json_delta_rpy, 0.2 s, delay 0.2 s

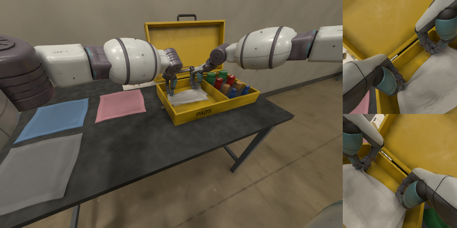R 852 -445 43, 0 0 -100, 97 23 0, 0, tips 23 59 148, 32 69 154, 6 68 152. L 846 -267 42, 0 -1 -100, -98 18 0, 0, tips 23 -46 154, 31 -66 156, 6 -66 151. Base. Head -22 42. Camera 256 -31 433, 69 -28 -67, -37 -93 0

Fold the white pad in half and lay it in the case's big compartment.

{"right": {"position": {"x": -0.5, "y": 0.8, "z": 2.1}, "thumb": {"thumb_x": -3.2, "thumb_y": -27.8, "thumb_z": 11.4}, "index": {"index_x": 0.7, "index_y": 19.9, "index_z": 8.0}, "middle": {"middle_x": -0.4, "middle_y": 11.7, "middle_z": 4.0}}}
